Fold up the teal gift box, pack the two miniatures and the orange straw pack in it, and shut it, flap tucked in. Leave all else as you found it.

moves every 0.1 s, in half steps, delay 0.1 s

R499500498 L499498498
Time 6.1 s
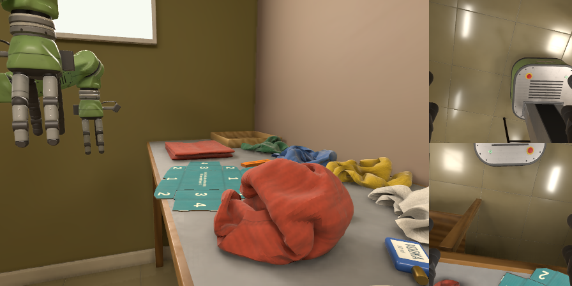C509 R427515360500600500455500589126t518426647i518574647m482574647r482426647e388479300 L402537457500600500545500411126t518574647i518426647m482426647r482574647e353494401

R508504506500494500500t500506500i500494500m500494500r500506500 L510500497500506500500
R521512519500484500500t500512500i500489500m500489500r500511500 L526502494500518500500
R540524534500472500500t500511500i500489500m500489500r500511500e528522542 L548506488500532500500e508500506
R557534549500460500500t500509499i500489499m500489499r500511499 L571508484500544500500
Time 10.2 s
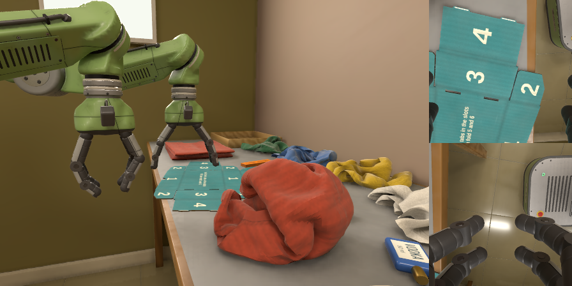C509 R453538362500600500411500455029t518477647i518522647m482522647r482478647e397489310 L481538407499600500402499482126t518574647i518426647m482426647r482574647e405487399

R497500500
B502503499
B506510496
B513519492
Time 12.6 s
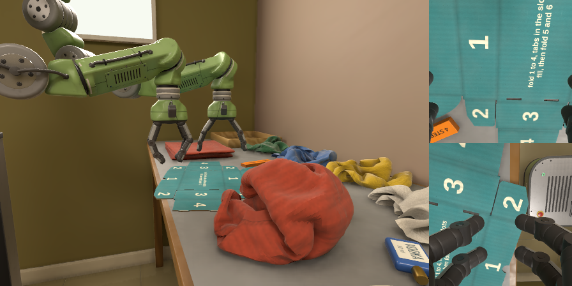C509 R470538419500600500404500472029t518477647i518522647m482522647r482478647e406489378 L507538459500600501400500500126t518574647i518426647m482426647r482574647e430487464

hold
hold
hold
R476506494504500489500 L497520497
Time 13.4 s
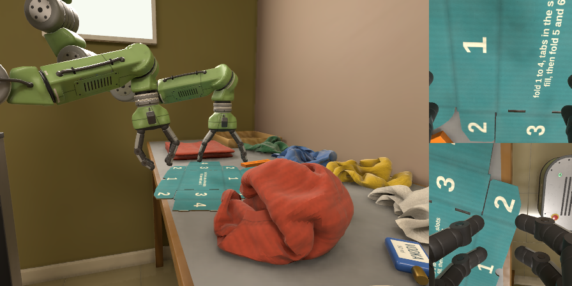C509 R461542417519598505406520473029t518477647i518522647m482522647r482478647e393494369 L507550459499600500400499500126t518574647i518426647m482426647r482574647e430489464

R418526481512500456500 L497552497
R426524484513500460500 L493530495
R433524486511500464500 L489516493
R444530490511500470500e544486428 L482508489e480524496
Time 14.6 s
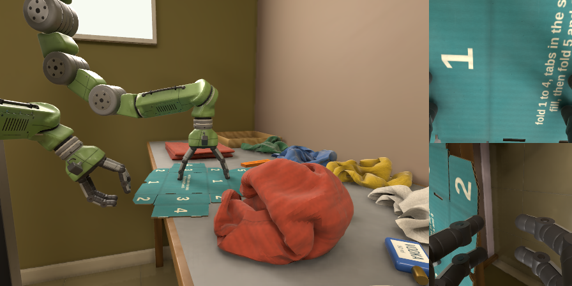C509 R437561413562576518427565479029t518477647i518522647m482522647r482478647e402496327 L490559450500600501400500493126t518574647i518425646m482425646r482574647e415500462

L448506510498478501500i500502501
L449506514500478500500
L450506516500478500500
L461506512500482500500
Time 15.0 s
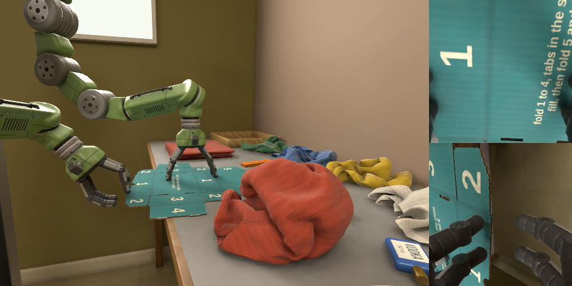C509 R437561413562577518426564479029t518477647i518522647m482522647r482478647e402496327 L481559452501600500402501478126t518574647i518426647m482426647r482574647e406504463

L477506507i500502500
hold
hold
hold
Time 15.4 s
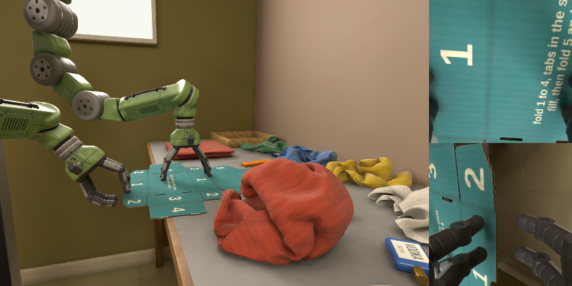C509 R437561413562577518427564479029t518477647i518522647m482522647r482478647e402496327 L477559453500600500404500472126t518574647i518427647m482426647r482574646e401505464

L494506502
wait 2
Re496530493
Re496530493 Li500500501
Re496530493
Re496530493
Lm500502500
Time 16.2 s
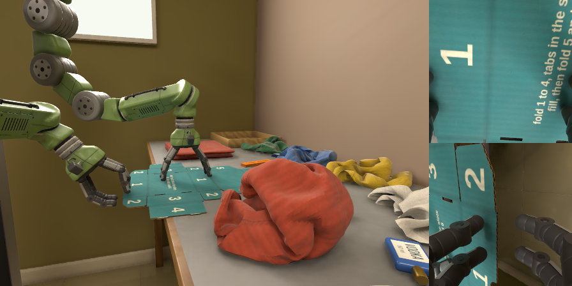C509 R437561413562577518427564479029t518477647i518522647m482522647r482478647e402496327 L477559453501600500404500472126t518574646i518426647m482426647r482574646e401505464

R501500502
hold
R499500498 L493506501500498500500m500501500r500499501
R497498497500498500500 L490506501500496500500t501499501
R499498493500496500500 L487506500501496502500
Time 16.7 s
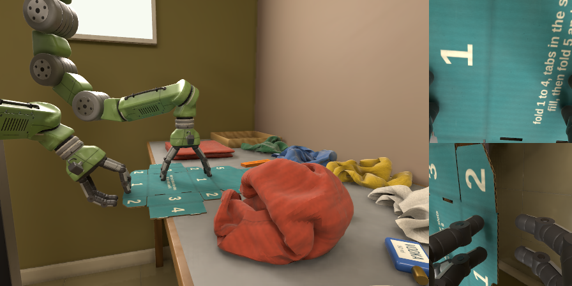C509 R437561413562577518427564479029t518477647i518522647m482522647r482478647e402496327 L477559453501600500404501472126t518574647i518426647m482427646r482574647e401505464

R499498493500494500500e494502484 L487508500501496502500i500500499e494500500
R499500493e494502484 L489508499500494500500m500500501e490502501
R499500496500496500500 L487506500i500501500e487508500
R500498497 L490506501t500500499r500500499
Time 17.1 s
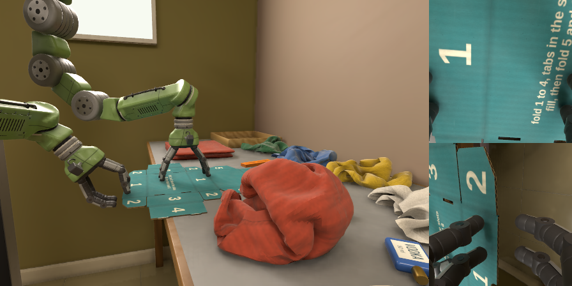C509 R437561411561577520427564476029t518477647i518522647m482522647r482478647e401495324 L476559452500600500405500469126t519573647i518425646m482426646r482573647e400505464

L496508501r500501499
L498508501i500502500
R498500501 Li500502501
L497506503500498500500t499500500
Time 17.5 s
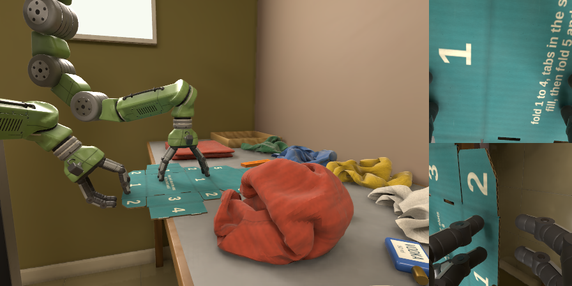C509 R438561411561577521427564476029t518477647i518522647m482522647r482478647e400495323 L475559452500600500405500468126t519574646i518426646m482426647r482574646e400505464

hold
R498500501
Lt500500501
L496504501
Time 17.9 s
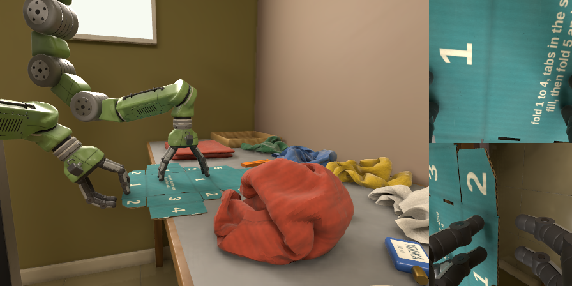C509 R438561411561577521427564475029t518477647i518522647m482522647r482478647e400495323 L475559452500600500405500468126t518574646i518426647m482426647r482574646e400505464

L497492503
L500476503t500499500m500500499
L511470509
L527476516502502499500i500499500
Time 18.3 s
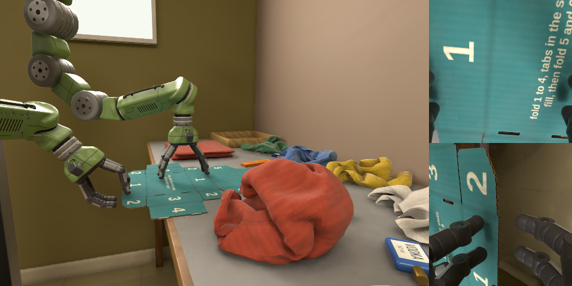C509 R438561411561577521427564475029t518477647i518522647m482522647r482478647e400495323 L476556453500600500405500468126t518574647i518427647m482427647r482574646e400505464

L550488528500504497500m500499500
L569496538499506498500t500501500
L581498546502506499500
R500500503 L586498548500506497500
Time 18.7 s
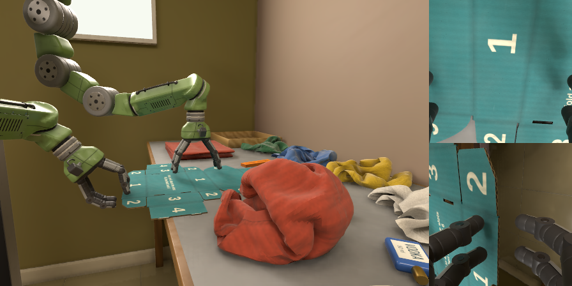C509 R438561411561577521427564476029t518477647i518522647m482522647r482478647e400495323 L488554459500600500404500471126t518574647i518426647m482426646r482574646e409501465

R496500511500506500500 L572498541500506497500
R494500521500512500500 L554500533
R507500523500510500500 L531512521502502496500
R524500519t500502500i500498500m500498500r500502500 L512526511
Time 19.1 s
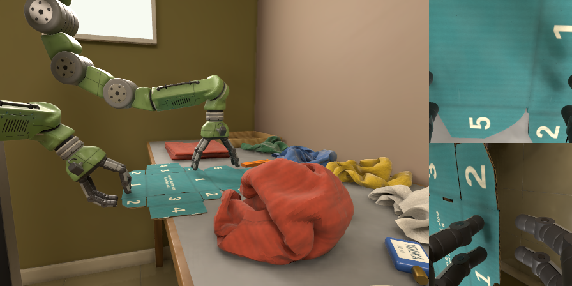C509 R438561413562577518426564479029t518477647i518522647m482522647r482478647e402497326 L502555467501600500404501474126t518574647i518426647m482426647r482574646e423495468

R533502514499502498500i500496499m500496499r500504499 L497532503
R533502511t500507498i500489497m500489497r500511497 L493530501
R522500507t500501500i500498500m500498500r500502500 L493520501
R510500502i500502501m500502501r500498501
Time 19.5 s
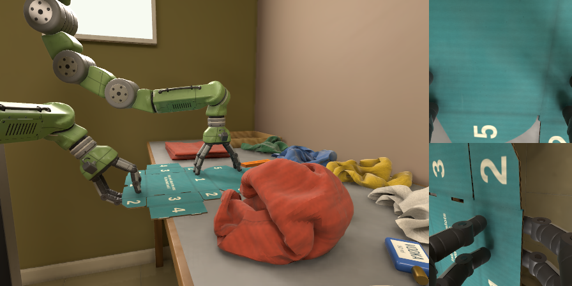C509 R445561416562577516426564480019t518481646i518516645m482516645r482484645e393500331 L503559468502600500403502474126t518576646i518426647m482426647r482575646e425495468

Rt500498501 Lt500498501
L490518501r500498501
R497496500t500502500i500498500m500498500r500502500
R497480500i500496499m500496499r500504499 Lt501497501
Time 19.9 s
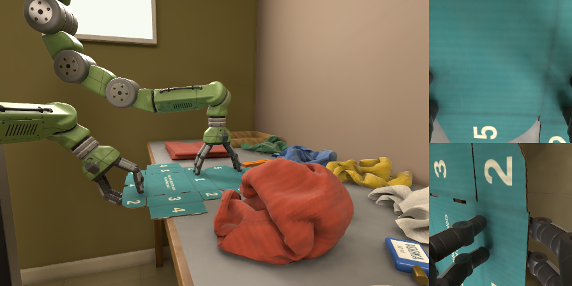C509 R445562416562577516426564480024t518480647i518520647m482520647r482480647e391500332 L503559468501600500403501474126t518575646i518426647m482426647r482575646e426495468

R497462500t500507498i500489496m500489496r500511496e498500491
R498452501t500503500i500496500m500496500r500504500e496504493 Li500501499e485518497
R501448502t500504499i500494498m500494498r500506498 Lt501497501r500497502
R508444503500500500500t500508497i500488495m500488495r500512496 Lt500497501
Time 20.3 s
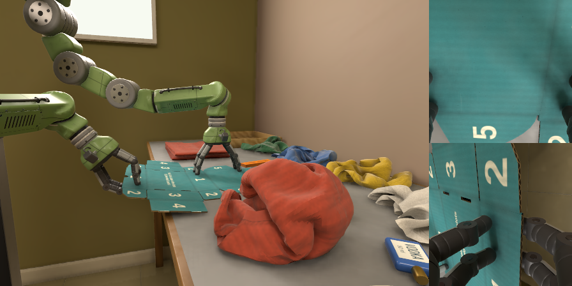C509 R445554416562577517426564480013t518485646i518514646m482514646r482487645e391500330 L503559468501600500403501474126t518575646i518425646m482426646r482575646e426495468

R512440505t500511495i500482492m500482492r500517492 Lt500496501i500501500
R519438507t500513494i500480490m500480490r500518491
R525438508t500512493i500478487m500478487r500522487 Li500501501
R532436510i500480488m500480488
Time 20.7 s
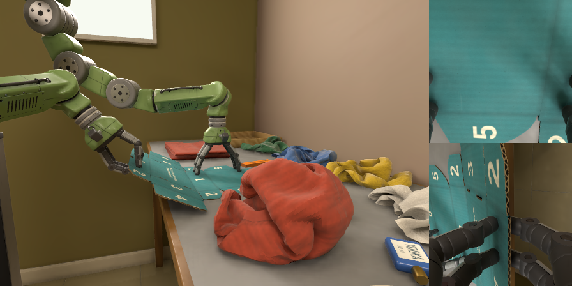C509 R449542417562577517426564480000t518492643i518507643m482507643r482492643e387499333 L503559468500600500403500474126t518575646i518426646m482426646r482575647e426495468

R539436512t500511494i500481489m500481489 Lt500496502m500501500
R547438515498500504500i500482490 Li500501501r500496501
R554442514496500511500m500482490 Lt500495502
R561448516494500521500r500522487
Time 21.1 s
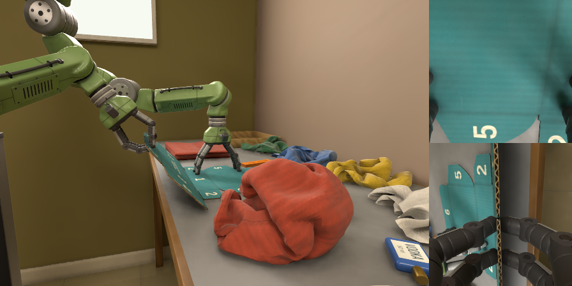C509 R458529419560579516424562480000t518492643i518505642m482506642r482492643e383501343 L503559468500600500403500474126t518575646i518426646m482426646r482575647e426495468

R567450520492500528500 Lm500501501
R571456521492500531500i500483491m500483491
R573464521492500531500 Lt500495502
R576472522492500531500
